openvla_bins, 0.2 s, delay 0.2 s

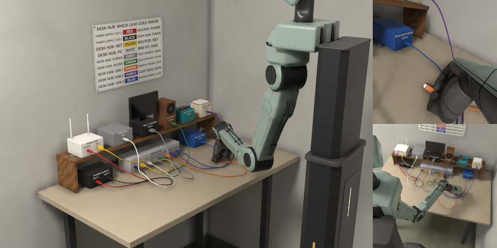R 150 181 2550, -26 85 46, 54 -27 80, 0, tips 24 43 128, 25 67 130, 8 54 76, -14 52 67. Base. Camera 1760, 0 -95 -32

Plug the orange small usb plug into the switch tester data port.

128 128 128 128 128 128 0 128 125 130 128 130 129 128 128 128 128 128 128 128 128 128
